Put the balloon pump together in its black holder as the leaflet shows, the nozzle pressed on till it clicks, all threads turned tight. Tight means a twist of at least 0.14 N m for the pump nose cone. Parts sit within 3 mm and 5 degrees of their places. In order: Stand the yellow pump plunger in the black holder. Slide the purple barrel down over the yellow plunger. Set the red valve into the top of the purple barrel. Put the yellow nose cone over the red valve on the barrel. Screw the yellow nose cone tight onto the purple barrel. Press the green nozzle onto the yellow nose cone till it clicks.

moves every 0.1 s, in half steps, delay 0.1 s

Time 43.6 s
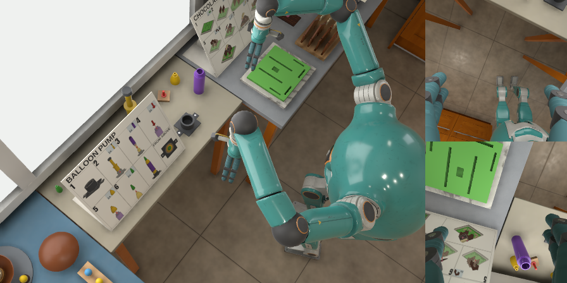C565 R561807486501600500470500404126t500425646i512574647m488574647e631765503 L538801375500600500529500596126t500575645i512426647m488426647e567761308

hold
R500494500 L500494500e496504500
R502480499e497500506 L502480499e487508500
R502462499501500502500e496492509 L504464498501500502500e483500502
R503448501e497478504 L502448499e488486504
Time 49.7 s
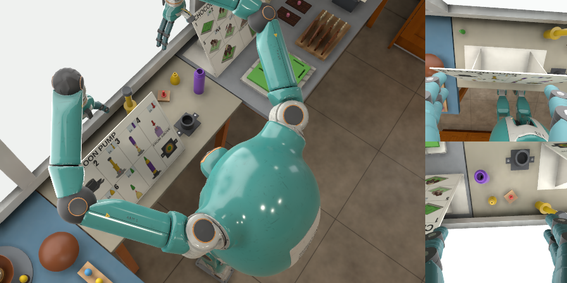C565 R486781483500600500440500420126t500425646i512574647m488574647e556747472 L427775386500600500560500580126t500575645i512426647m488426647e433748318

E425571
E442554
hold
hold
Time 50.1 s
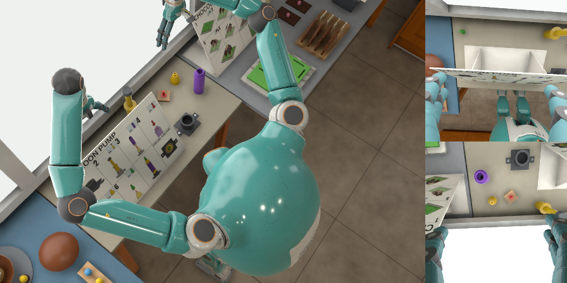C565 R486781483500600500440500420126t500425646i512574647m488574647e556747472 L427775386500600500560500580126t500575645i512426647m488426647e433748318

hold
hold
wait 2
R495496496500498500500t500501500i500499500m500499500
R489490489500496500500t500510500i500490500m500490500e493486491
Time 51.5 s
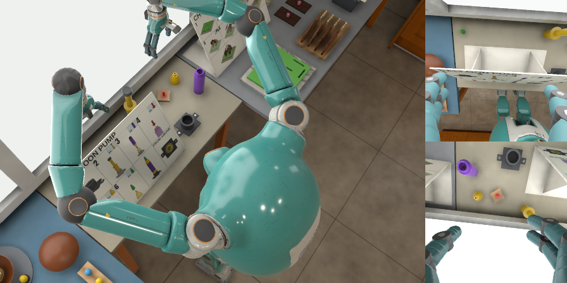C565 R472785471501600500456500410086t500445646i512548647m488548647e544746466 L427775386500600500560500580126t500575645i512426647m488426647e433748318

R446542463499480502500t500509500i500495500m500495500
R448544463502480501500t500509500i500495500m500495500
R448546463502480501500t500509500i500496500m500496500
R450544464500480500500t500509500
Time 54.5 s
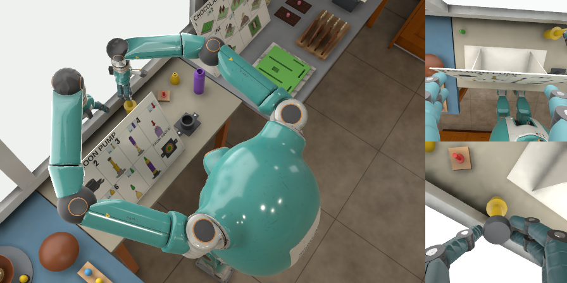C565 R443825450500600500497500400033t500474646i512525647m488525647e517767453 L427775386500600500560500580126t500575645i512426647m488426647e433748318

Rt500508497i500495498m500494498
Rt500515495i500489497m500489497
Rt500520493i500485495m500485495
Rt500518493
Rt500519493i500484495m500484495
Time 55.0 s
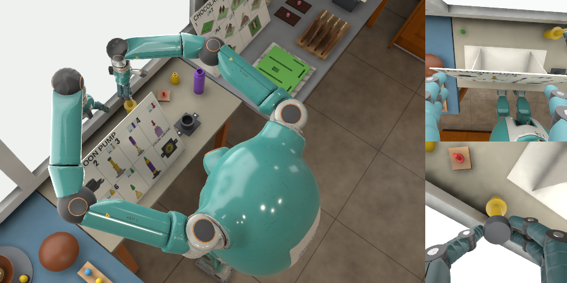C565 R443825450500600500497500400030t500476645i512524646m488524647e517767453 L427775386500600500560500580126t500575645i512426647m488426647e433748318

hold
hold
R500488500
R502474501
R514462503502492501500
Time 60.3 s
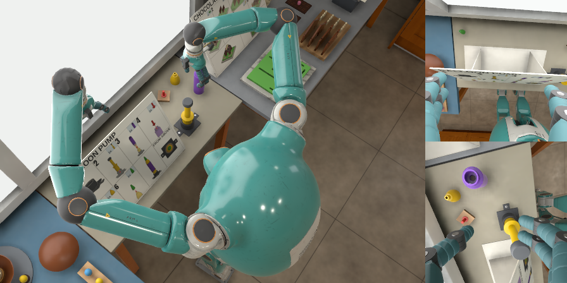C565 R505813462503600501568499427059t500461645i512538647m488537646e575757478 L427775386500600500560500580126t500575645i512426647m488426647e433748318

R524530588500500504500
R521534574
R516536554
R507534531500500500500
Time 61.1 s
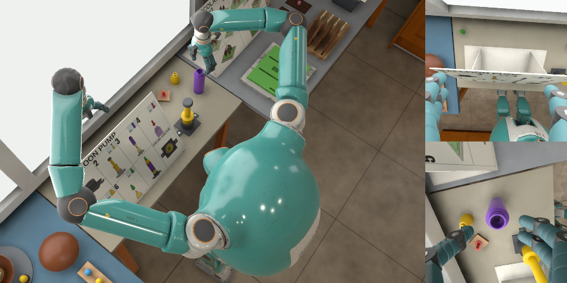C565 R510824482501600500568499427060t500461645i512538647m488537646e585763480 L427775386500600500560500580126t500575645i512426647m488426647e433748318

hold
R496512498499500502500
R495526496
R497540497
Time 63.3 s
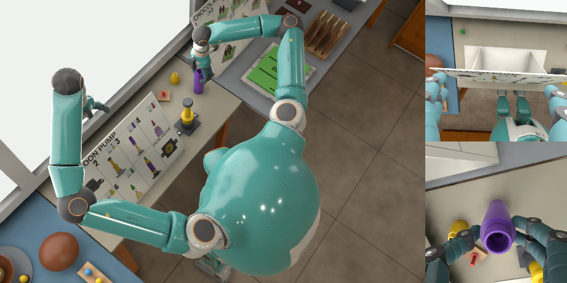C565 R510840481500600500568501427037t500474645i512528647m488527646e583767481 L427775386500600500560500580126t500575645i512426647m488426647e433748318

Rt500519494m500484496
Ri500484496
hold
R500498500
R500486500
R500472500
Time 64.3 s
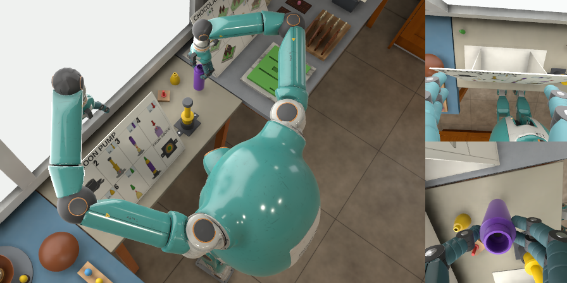C565 R509830480499600500571501430036t500474645i512528646m488527646e584764480 L427775386500600500560500580126t500575645i512426647m488426647e433748318

R492408456498478499500
R489410448501478498500
R489414442501478498500e475466492
R487418436500478500500e473466491
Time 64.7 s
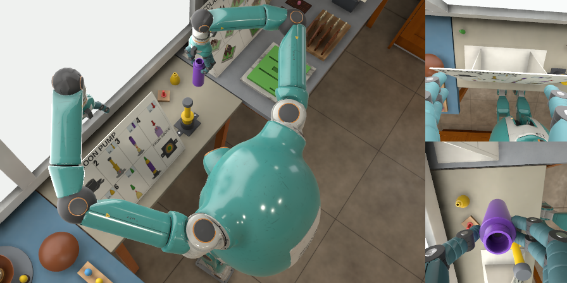C565 R508813473499600500580500440036t500474645i512528646m488527646e582758479 L427775386500600500560500580126t500575645i512426647m488426647e433748318

R484424429500478500500e467468491
R481430425498478499500e459470490
R479438420498478499500
R476448417500478500500
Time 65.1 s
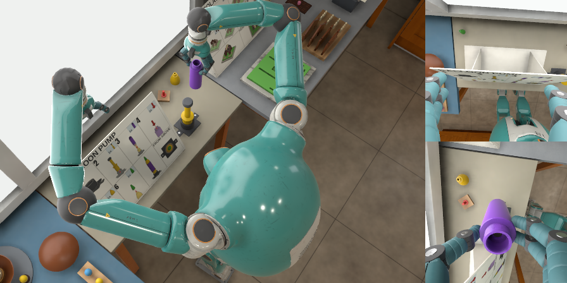C565 R505796458499600500589501454036t500474645i512528646m488527646e575751477 L427775386500600500560500580126t500575645i512426647m488426647e433748318

R475474425500482500500
R477500441498486499500
R487516469498490499500
R496522490
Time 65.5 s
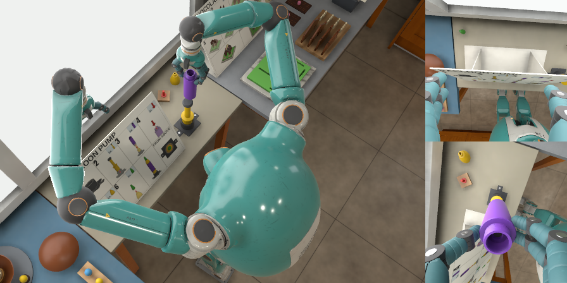C565 R500788441500600500595500469036t500474645i512528646m488527646e564747474 L427775386500600500560500580126t500575645i512426647m488426647e433748318

R500516500
hold
hold
hold
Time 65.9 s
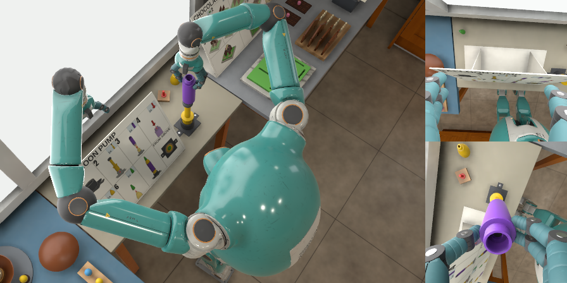C565 R499791439500600500596500471036t500474645i512528646m488527646e563749474 L427775386500600500560500580126t500575645i512426647m488426647e433748318

R498508499499500502500
R496516498
R498520499
R498522499
R498524499
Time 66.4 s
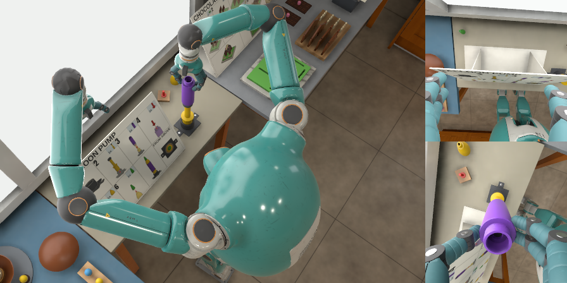C565 R499793439499600499596501471036t500474645i512528646m488527646e563750475 L427775386500600500560500580126t500575645i512426647m488426647e433748318

R500526500
R500536500
R499550502e506514507
R499560502
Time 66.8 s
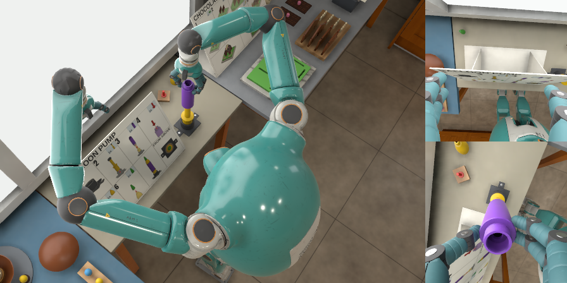C565 R499800439499600499596501471036t500474645i512528646m488527646e563752476 L427775386500600500560500580126t500575645i512426647m488426647e433748318

R500562500499500502500
R500560500
R500554500
R500542500
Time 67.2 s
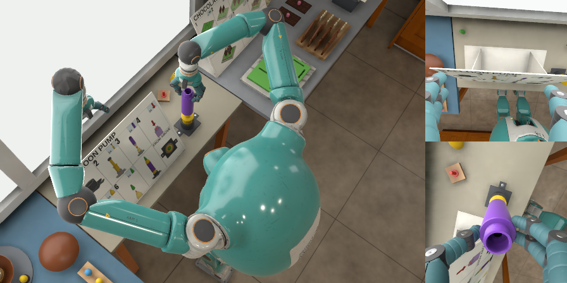C565 R499813439499600499596501471036t500474645i512528646m488527646e564757477 L427775386500600500560500580126t500575645i512426647m488426647e433748318

R500530500
R500518500
R500514500
R500508500
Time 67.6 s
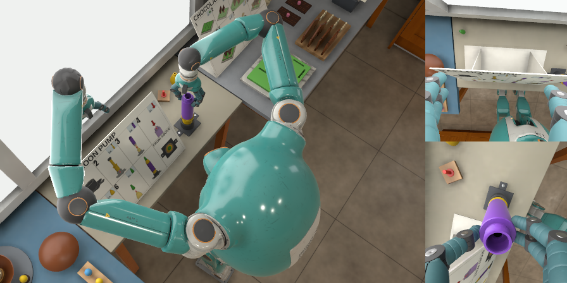C565 R499820439499600499596501471036t500474645i512528646m488527646e564761478 L427775386500600500560500580126t500575645i512426647m488426647e433748318

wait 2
R500500500t500510497i500492498m500492498
R500502500t500501500i500499500m500499500
Rt500499500i500501500m500501500
R500498500t500498500i500503500m500503500
R500486500t500497500i500504500m500504500
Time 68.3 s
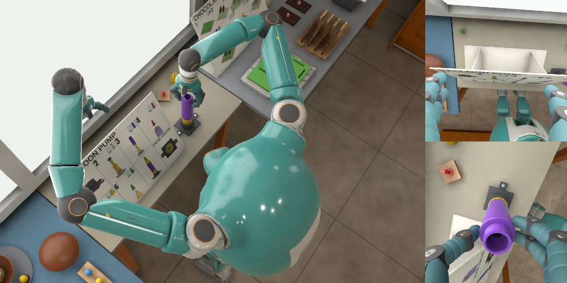C565 R499821439498600499596501471039t500472645i512529647m488528646e563761478 L427775386500600500560500580126t500575645i512426647m488426647e433748318

R500468500t500492500i500507500m500507500
R500450500i500505500m500505500
R499438502t500505500i500495500m500495500
R489444517t500512500i500488500m500488500
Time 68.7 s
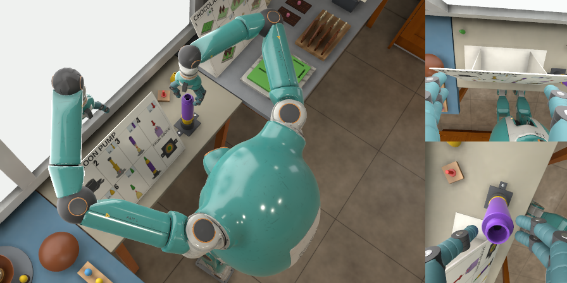C565 R499815439498600499596501471052t500466645i512535647m488534646e564759478 L427775386500600500560500580126t500575645i512426647m488426647e433748318

R478460537501500498500t500512500i500488500m500488500
R462488560t500505500i500489500m500490500e486496497
R450514574t500504500i500495500m500495500
R444538578i500499500m500499500
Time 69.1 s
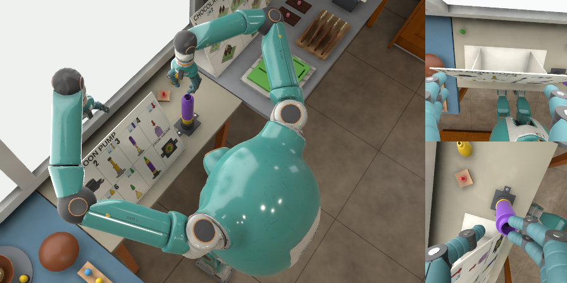C565 R494807447499600499596500471028t500477645i512523647m488522646e562756477 L427775386500600500560500580126t500575645i512426647m488426647e433748318

R444554572502500501500t500509497i500495498m500495498
R446572562t500503499i500497499m500497499
R450584553503500499500t500508497i500492498m500493498
R458592543t500500501i500500501m500500501
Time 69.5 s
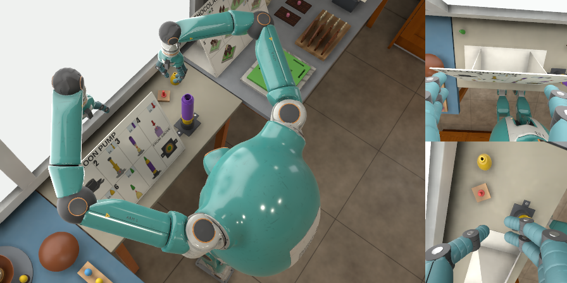C565 R482818462500600499596500471017t500483644i512518646m488518645e555763477 L427775386500600500560500580126t500575645i512426647m488426647e433748318

R467598532t500496502i500502501m500502501
R476594521
R487580512
R493558506502500501500
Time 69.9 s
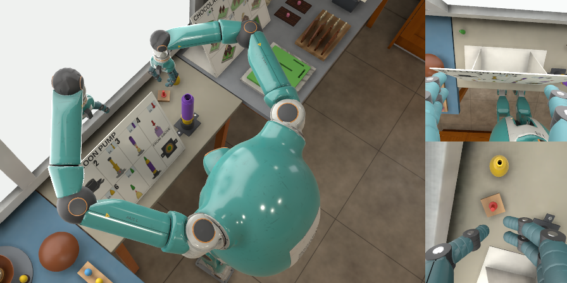C565 R475838469501600500596499471019t500481645i512518646m488518646e549773476 L427775386500600500560500580126t500575645i512426647m488426647e433748318

R497538501
R500518500
hold
hold
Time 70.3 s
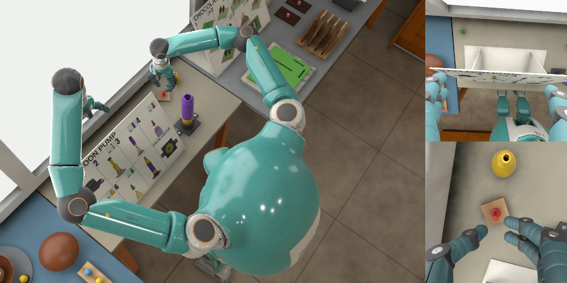C565 R474847470500600500596500471021t500480646i512518646m488518646e547778476 L427775386500600500560500580126t500575645i512426647m488426647e433748318

hold
R499514497
R497528497
R497542497e494514498
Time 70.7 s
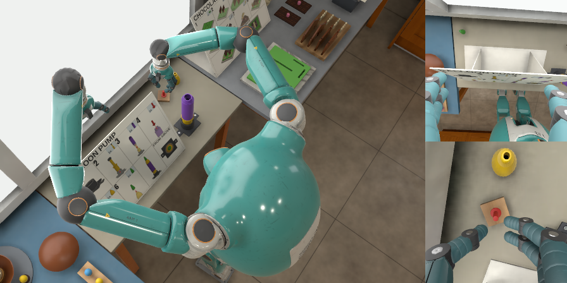C565 R474848470500600500596500471021t500480646i512518646m488518646e547778476 L427775386500600500560500580126t500575645i512426647m488426647e433748318

R498544499
R498536499
R500526500
hold
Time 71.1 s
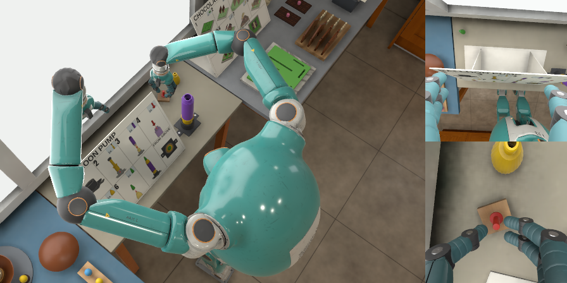C565 R473856469500600500596500471021t500480646i512518646m488518646e546782475 L427775386500600500560500580126t500575645i512426647m488426647e433748318

R500504500
hold
Rt500505500i500496501m500496501
hold
Rt500505500i500495500m500495500
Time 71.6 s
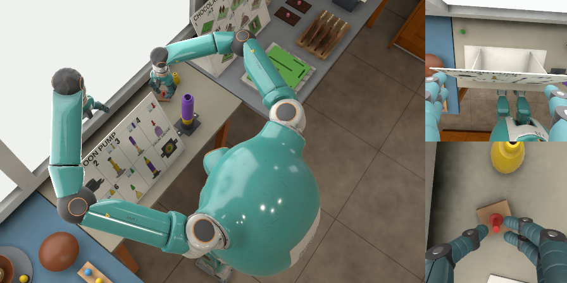C565 R473858469500600500596500471017t500482646i512517647m488517647e546782475 L427775386500600500560500580126t500575645i512426647m488426647e433748318

Rt500505500i500494500m500494500
Rt500505500i500494500m500494500
Rt500505500i500494500m500495500
Rt500505500i500494500m500494500
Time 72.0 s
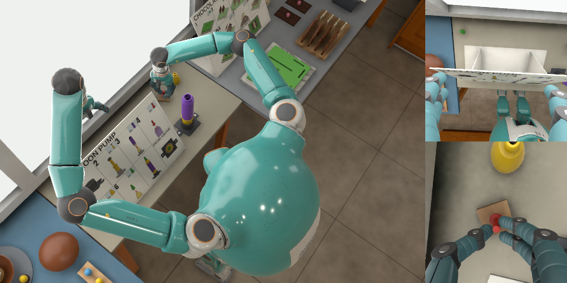C565 R473858469500600500596500471006t500488646i512511647m488511647e546782475 L427775386500600500560500580126t500575645i512426647m488426647e433748318

Rt500501499i500498499m500499499
Rt500503498i500496498m500498499
hold
Rt500505498i500495498m500498499
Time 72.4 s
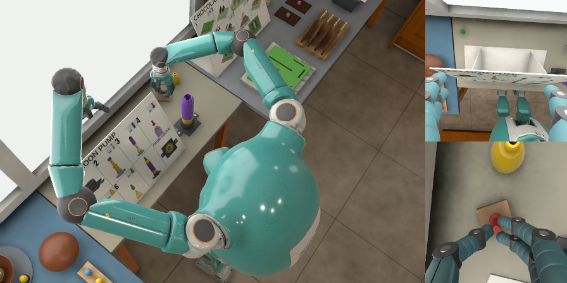C565 R473858469500600500596500471002t500489645i512510647m488507646e546782475 L427775386500600500560500580126t500575645i512426647m488426647e433748318

Rt500504499
hold
hold
R500486500
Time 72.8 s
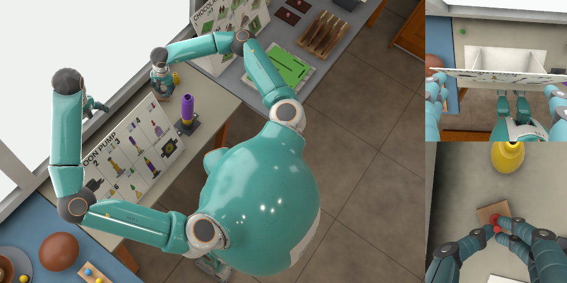C565 R473858469500600500596500471001t500490645i512510647m488506645e546782475 L427775386500600500560500580126t500575645i512426647m488426647e433748318

R500470500
R501450498
R507438494
R512420487
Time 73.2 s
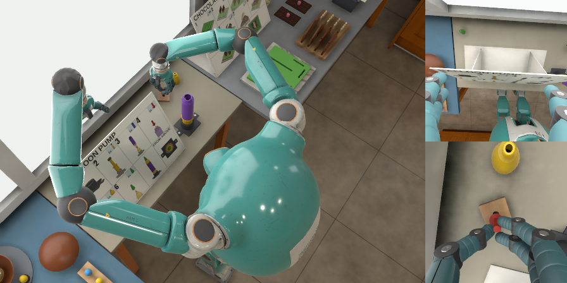C565 R474850469500600500596500471001t500490645i512510647m488506645e546779476 L427775386500600500560500580126t500575645i512426647m488426647e433748318

R519406480
R525400471
R532402465
R536406459
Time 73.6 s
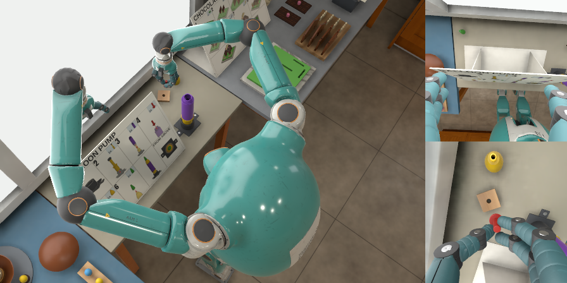C565 R478830464500600501596500471001t500490645i512510647m488506645e551770477 L427775386500600500560500580126t500575645i512426647m488426647e433748318

R538408455e527450498
R540414450498500499500e529450497
R544418445
R549426440
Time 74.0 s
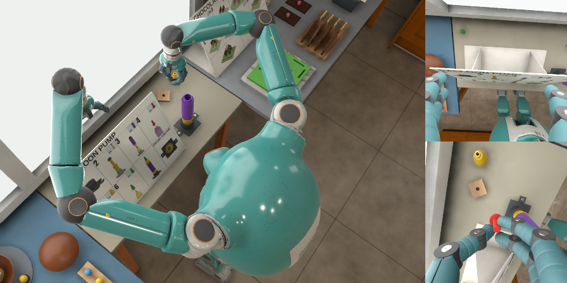C565 R487811454500600500596500471001t500490645i512510647m488506645e557759476 L427775386500600500560500580126t500575645i512426647m488426647e433748318

R550438436500500500500
R547462437
R540488445
R523510466
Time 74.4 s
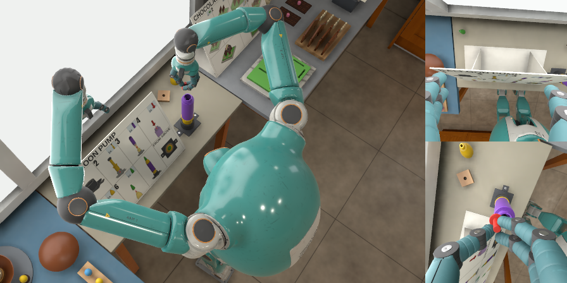C565 R496800442499600501596501471001t500490645i512510647m488506645e562752476 L427775386500600500560500580126t500575645i512426647m488426647e433748318

R508520486498500499500
R501516498
hold
hold
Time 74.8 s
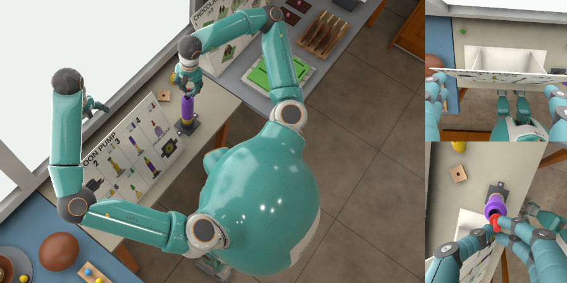C565 R499803438500600500596500471001t500490645i512510647m488506645e563753476 L427775386500600500560500580126t500575645i512426647m488426647e433748318

hold
R497508501500500496500
R496514500500500494500
R494518500502500494500
R496518500502500494500
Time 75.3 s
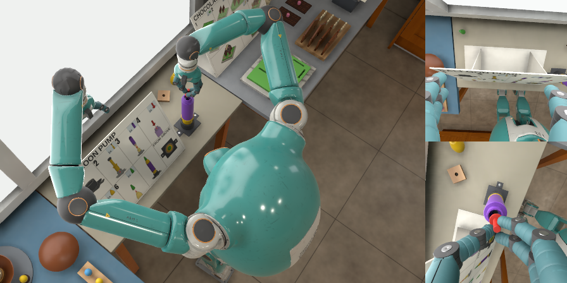C565 R499804438502600500596499471001t500490645i512510647m488506645e561754476 L427775386500600500560500580126t500575645i512426647m488426647e433748318

R498520499
R500520500
R500520500
R500518500
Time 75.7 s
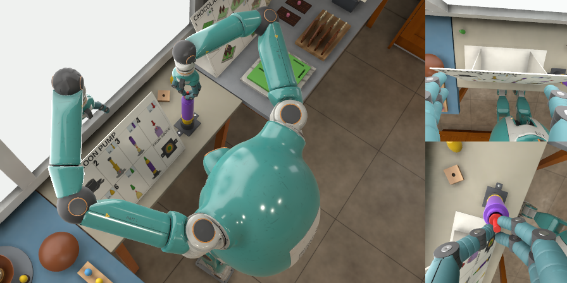C565 R498808438505600501596496471001t500490645i512510647m488506645e559755476 L427775386500600500560500580126t500575645i512426647m488426647e433748318

R500516500
R500512500
hold
R500502500
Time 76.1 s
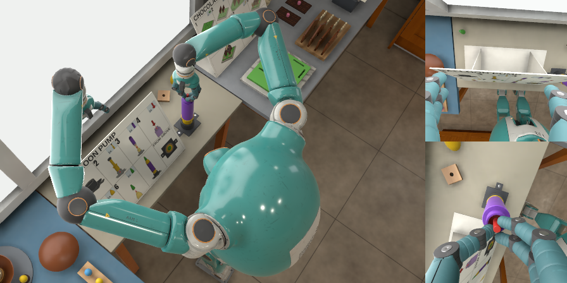C565 R498811438505600501596496471001t500490645i512510647m488506645e559757476 L427775386500600500560500580126t500575645i512426647m488426647e433748318

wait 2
R502504501t500501500i500497499
Rt500499500i500499500
Rt500498500i500501500m500502500
R500500500t500497500i500503500m500503500
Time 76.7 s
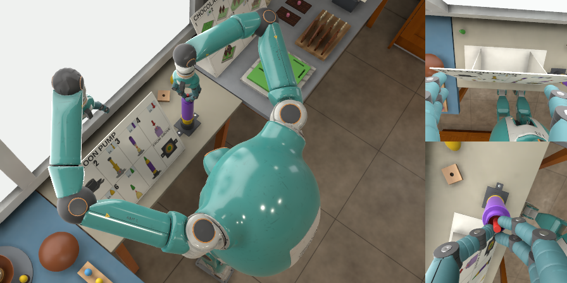C565 R498812438504600501596496471001t500490645i512510648m488506645e559757476 L427775386500600500560500580126t500575645i512426647m488426647e433748318

R500488500t500496500i500505500m500505500
R500474504t500499500i500501500m500501500
R502462516500496500500t500492500i500507500m500509501e512480496
R500460532499490502500t500485500i500514499m500517501
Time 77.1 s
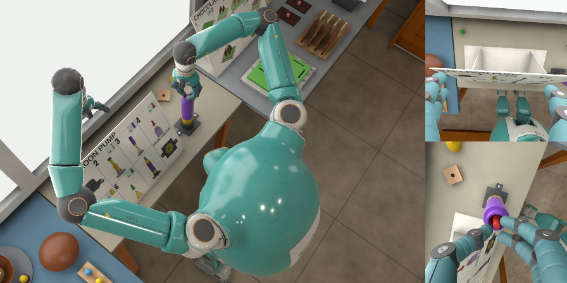C565 R498808439505600501596496471007t500487645i512514647m488509645e559756476 L427775386500600500560500580126t500575645i512426647m488426647e433748318

R495480560499484502500t500477500i500522499m500525501
R489508584500482500500
R483532595500480500500m500512500
R478544595499478502500
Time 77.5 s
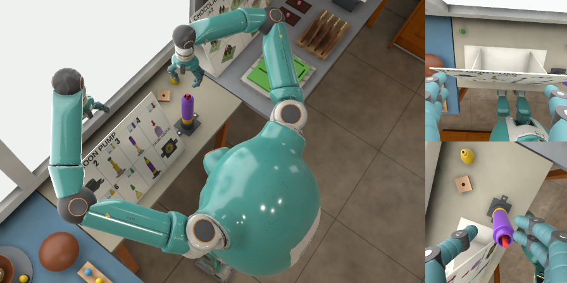C565 R497806453504600501598496483051t500465646i512534647m488532647e564756477 L427775386500600500560500580126t500575645i512426647m488426647e433748318

R477554592499476502500
R477560588501476503500m500501500
R475566583501476503500
R474568578501478503500
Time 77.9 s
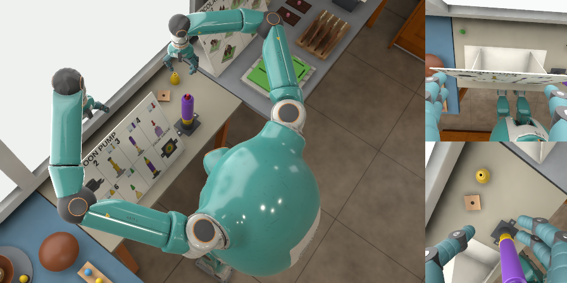C565 R492818472502600500600498500056t500463645i512536647m488535647e565763479 L427775386500600500560500580126t500575645i512426647m488426647e433748318

R476574574501478503500
R478576569501478503500e480532501
R482574553499480502500
R487566538499484502500
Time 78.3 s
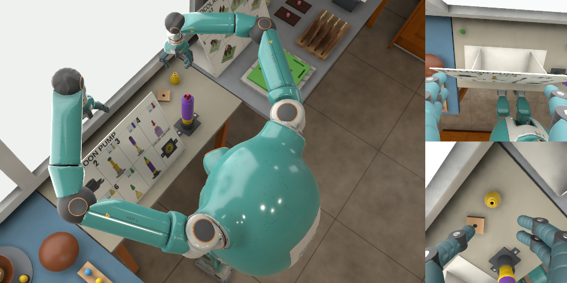C565 R487834488501600500599499516056t500463645i512536647m488535647e561771479 L427775386500600500560500580126t500575645i512426647m488426647e433748318

R492552520501490503500
R497532507
R500516500502498501500
hold
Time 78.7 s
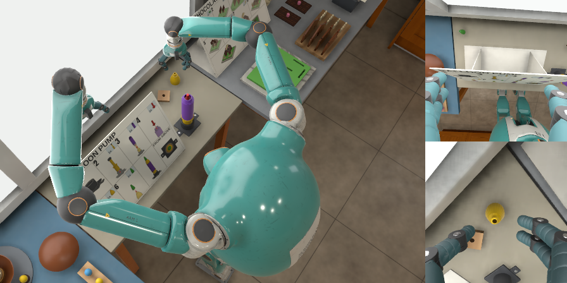C565 R485844492500600500598500522056t500463645i512536647m488535647e558776479 L427775386500600500560500580126t500575645i512426647m488426647e433748318

hold
hold
R496510498
R494522498
R495536496
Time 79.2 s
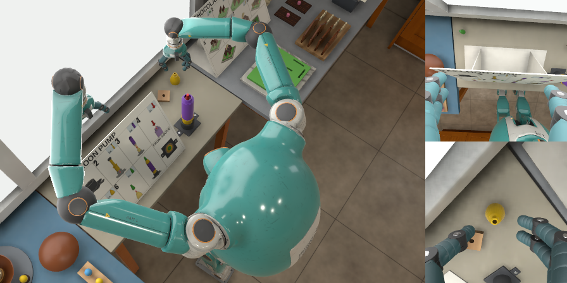C565 R485845491500600500597500523056t500463645i512536647m488535647e558777479 L427775386500600500560500580126t500575645i512426647m488426647e433748318

R495544496
R496548498
R500546500
R502544501
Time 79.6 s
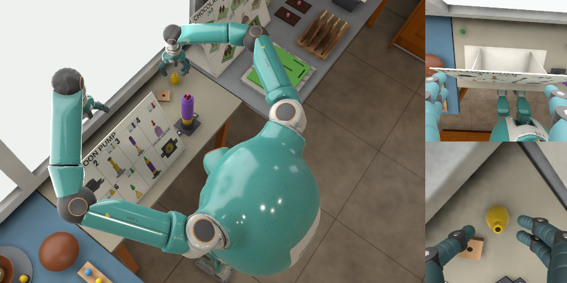C565 R484853491500600500597500523056t500463645i512536647m488535647e556781479 L427775386500600500560500580126t500575645i512426647m488426647e433748318

R500540500t500504500i500496500m500496500
R498530499i500497500m500497500
R500522500t500510498i500492499m500492499
R500510500t500502500i500498500m500498500
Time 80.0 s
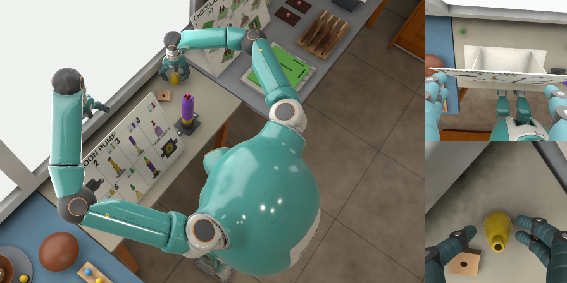C565 R484862491500600500597500523051t500465645i512534647m488533647e555785479 L427775386500600500560500580126t500575645i512426647m488426647e433748318

Rt500510498i500492499m500492499
Rt500498501i500501500m500502500
Rt500503501i500496500m500496500
Rt500503501i500496500m500496500
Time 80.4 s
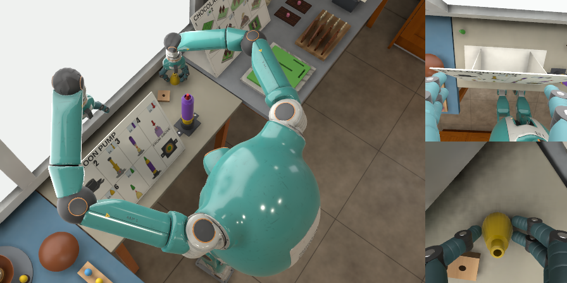C565 R484863491500600500597500523039t500472644i512529646m488528646e555786478 L427775386500600500560500580126t500575645i512426647m488426647e433748318

Rm500496500
Rt500499500i500496500m500501500
Rt500501499i500501500m500499500
Rt500510497i500495499m500493499
